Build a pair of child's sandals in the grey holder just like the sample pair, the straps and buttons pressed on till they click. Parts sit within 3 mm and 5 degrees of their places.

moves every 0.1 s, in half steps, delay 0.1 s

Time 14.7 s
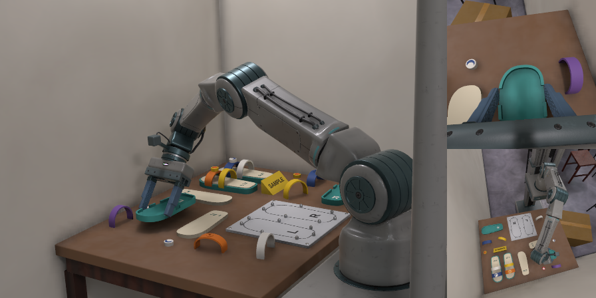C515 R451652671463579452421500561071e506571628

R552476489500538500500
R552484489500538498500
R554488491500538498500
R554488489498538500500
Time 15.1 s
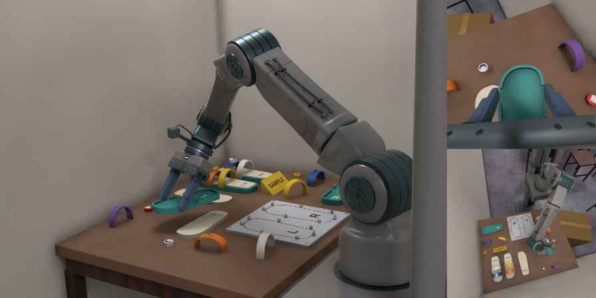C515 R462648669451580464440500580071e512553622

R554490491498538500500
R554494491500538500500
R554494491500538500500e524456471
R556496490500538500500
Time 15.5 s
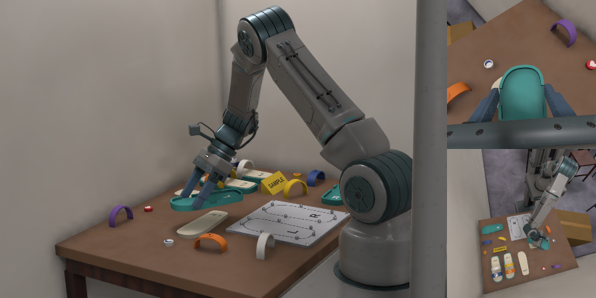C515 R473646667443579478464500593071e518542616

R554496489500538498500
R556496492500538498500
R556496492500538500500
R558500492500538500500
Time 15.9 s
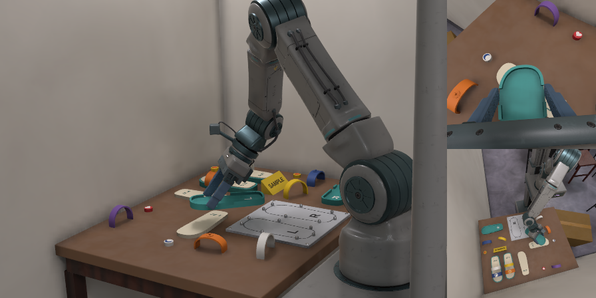C515 R484645665440580495491500600071e524534611

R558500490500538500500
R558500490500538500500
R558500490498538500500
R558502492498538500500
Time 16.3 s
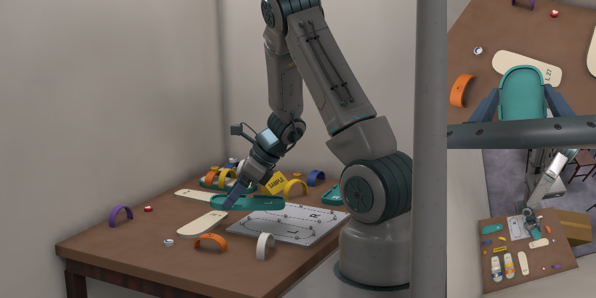C515 R496645663440579511518500598071e530527606

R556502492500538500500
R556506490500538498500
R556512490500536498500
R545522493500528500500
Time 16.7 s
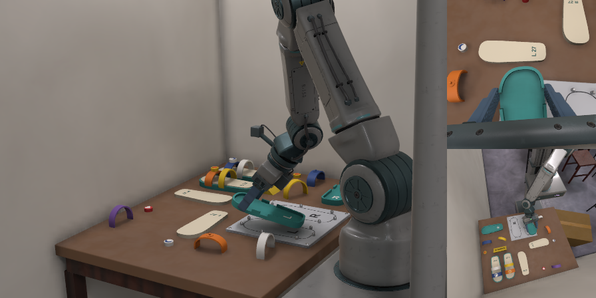C515 R508646661445579527544500590070e534523602

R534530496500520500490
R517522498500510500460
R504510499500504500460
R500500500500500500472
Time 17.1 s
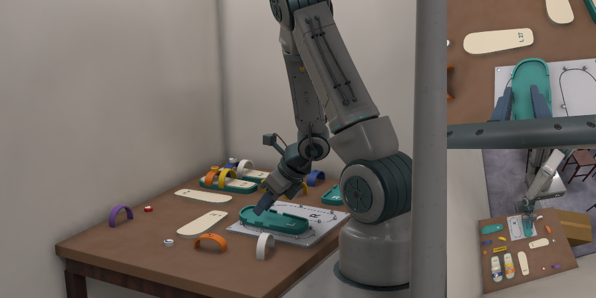C515 R514651661449579533555500584019e534524604

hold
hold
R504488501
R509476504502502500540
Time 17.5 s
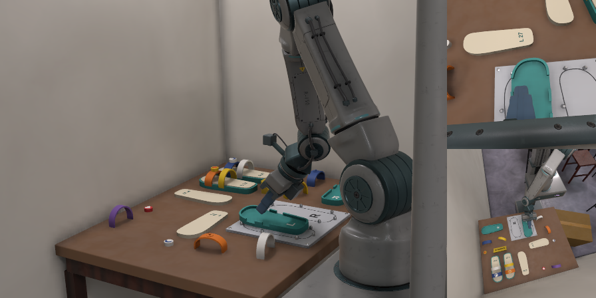C515 R514650660449579533555500584000e534525604

R518478511503504503540
R523488514503504505540
R518498511501502504540
R507498504501502502533
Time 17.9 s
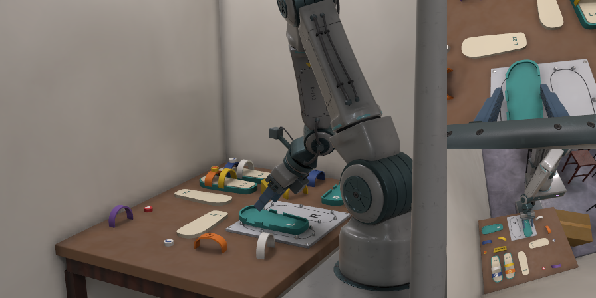C515 R517647663448578536557500582074e537523603

R500500500
hold
R498502500
R491510502507500496500
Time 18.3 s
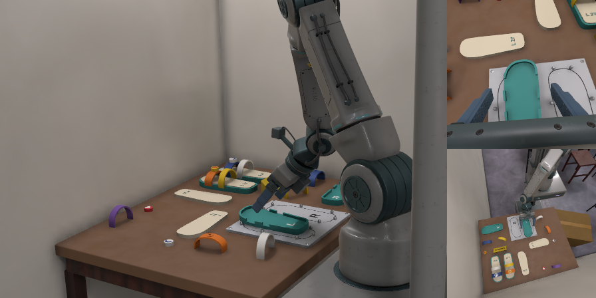C515 R518647663448577536557500582092e537523603

R482520506516500494500
R477528509518500494500
R479530511516500496500
R482526514509500496500
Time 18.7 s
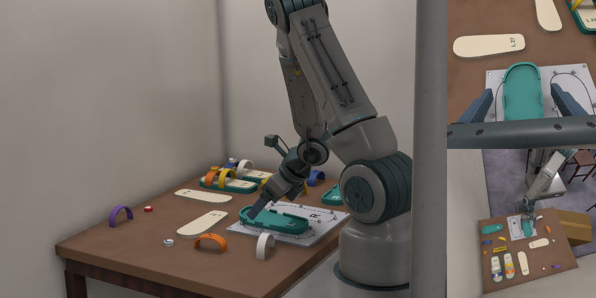C515 R514651664450575544557490582092e532526605

R484522514
R489516512
R492512506
R495506503
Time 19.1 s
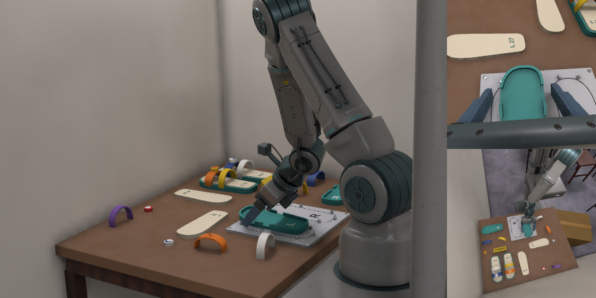C515 R511655667452575546557487581092e526530608

hold
hold
R500500500500500500460
R500500500500500500460
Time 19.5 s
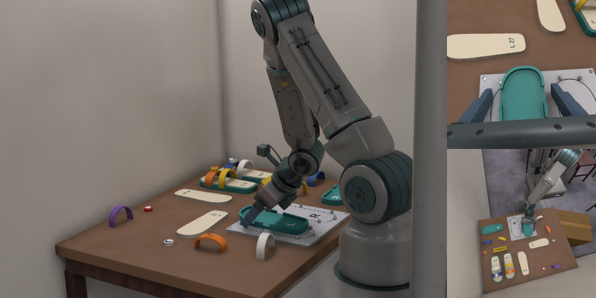C515 R511656667452575546557487581091e525531608

R500500500500500500460
R500500500500500500490
R500500500500500500490
R500500500500500500490
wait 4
R500494500
R500488500
R500484498495500503500
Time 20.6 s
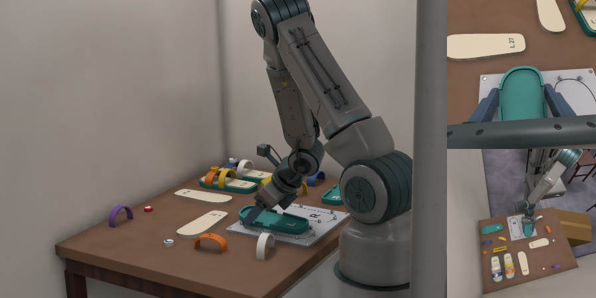C515 R511656667452575546557487581071e525531608

R499486498491500504500
R500486498488500505500
R500484498488500505500
R500484498488500505500
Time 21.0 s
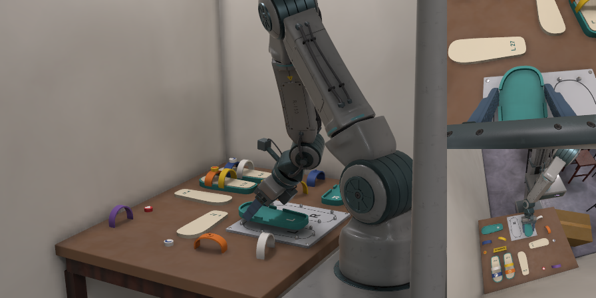C515 R511653667450576542557493582071e529528607

R499486498489500503500
hold
hold
hold
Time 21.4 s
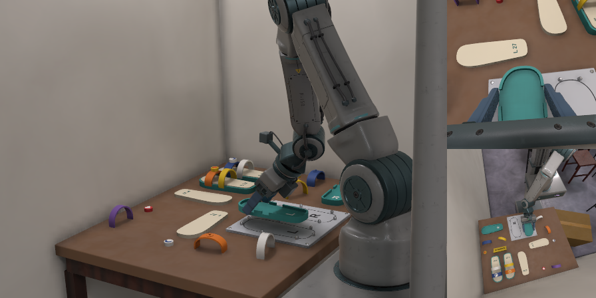C515 R511650666448577537557500582071e533526606

R500484498
R504472493
R512476478500498500500
R517498465
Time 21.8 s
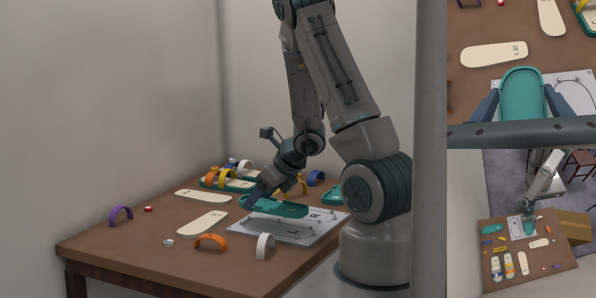C515 R511647665448577537557500582071e535524604

R513518472500498500500
R505530487
R500524498498498500500
hold
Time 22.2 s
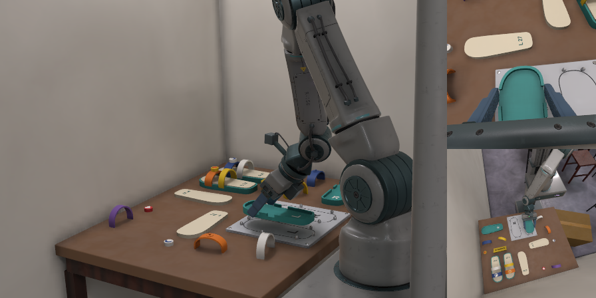C515 R513650661447577536556500583071e535524604

hold
hold
R500518500
R500532500
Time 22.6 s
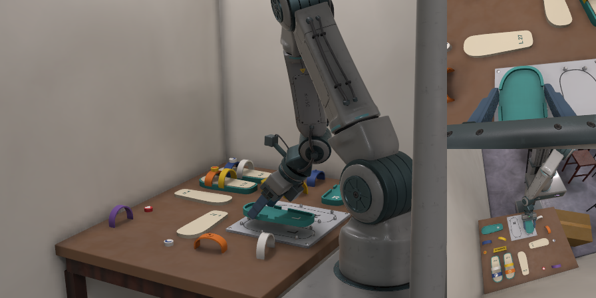C515 R513651661447577535556500583071e534525605

R500530502
R500516502
R502510500
R500510500
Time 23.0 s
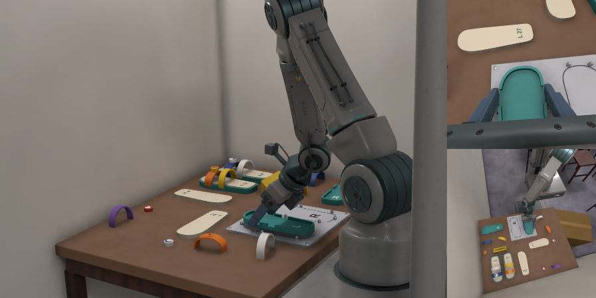C515 R513656661447577535556500583071e531529609

R500510500
R500508498
hold
R500502500
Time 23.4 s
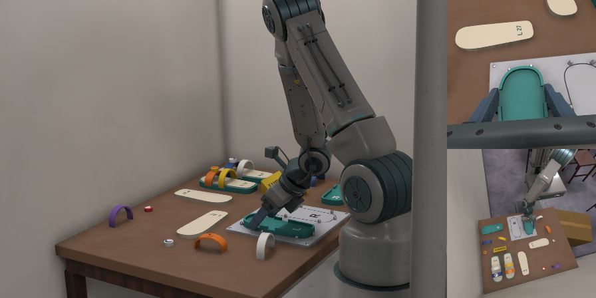C515 R513658661447577535556500583071e530530611

hold
hold
R500502500500500500513
hold
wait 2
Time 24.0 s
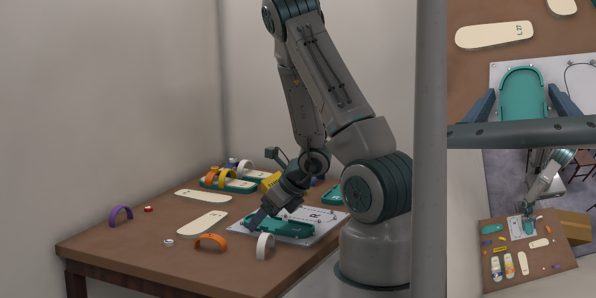C515 R513658661448577535556500583084e530531611

hold
hold
R501476502
R507456506500504500500
R523452522500516502500
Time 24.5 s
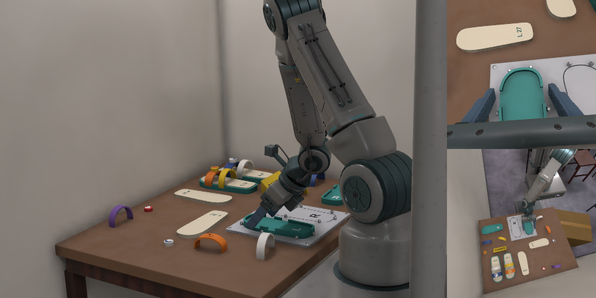C515 R513655661448577535556500583084e531529610

R538464539500528502500
R547478551502536500500
R549484550502538500500
R549490550502538500500
